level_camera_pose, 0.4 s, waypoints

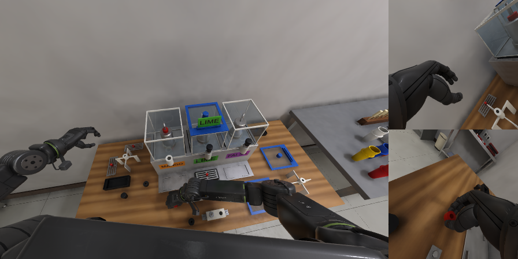R -92 747 112, 0 100 0, -99 0 -17, 18, tips 13 24 104, 20 54 106, 5 54 105, -8 34 48, -18 33 44. L -417 463 309, 10 91 41, -23 42 -88, 27, tips 12 -19 104, 20 -59 105, 5 -59 105, -8 -34 55, -18 -33 50. Base. Head 5 52. Camera 770, 0 79 62, 100 0 0
R477687278500600500401500483018t500500500i500500500m500500500r500500500l500500500 L396616327510591541477542412027t500500500i500500500m500500500r500500500l500500500 B500500500 E500500

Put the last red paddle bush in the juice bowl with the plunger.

R491670280500600500401500483003t501515496i499492498m500493497l500501499
